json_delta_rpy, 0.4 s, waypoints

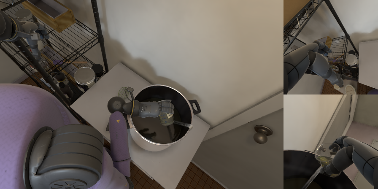R 214 -523 307, 3 -72 -69, -30 -67 68, 60, tips 17 2 106, 26 78 107, 7 78 107. L 407 -80 484, 0 0 -100, -100 0 0, 83, tips 17 11 104, 26 -92 107, 7 -92 107. Camera -13 -354 916, 44 -12 -89, -9 -99 9

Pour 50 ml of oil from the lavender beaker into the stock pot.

{"right": {"position": {"x": 1.5, "y": 1.5, "z": 7.7}, "rotation": {"roll": -2.8, "pitch": 8.0, "yaw": -0.3}, "grip": 0.54, "thumb": {"thumb_x": 0.5, "thumb_y": 23.4, "thumb_z": -1.3}, "index": {"index_x": 0.0, "index_y": -16.4, "index_z": -2.1}, "middle": {"middle_x": 0.0, "middle_y": -8.4, "middle_z": -0.1}}, "left": {"position": {"x": 0.1, "y": 0.0, "z": 0.0}}}
